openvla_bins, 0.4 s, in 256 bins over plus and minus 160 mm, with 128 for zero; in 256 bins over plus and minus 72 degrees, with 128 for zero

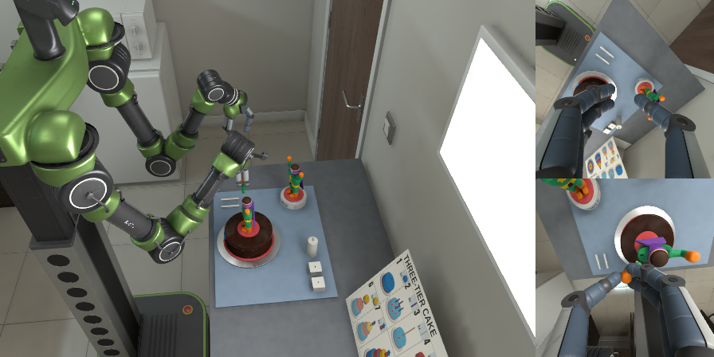R -80 1 1517, 2 64 77, 4 77 -64, 6, tips 0 -13 145, 12 11 146, -12 11 147. L -92 -160 1580, 10 69 72, 77 -51 38, 26, tips 0 22 146, 12 -21 147, -12 -21 147. Base. Camera 1370, 0 -69 -72

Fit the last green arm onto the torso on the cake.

135 136 128 126 132 130 0 128 128 128 128 128 128 128 128 128 128 128 128 128 128 128 52 128 128 128 128 128 128 128 128 128 128 128 128
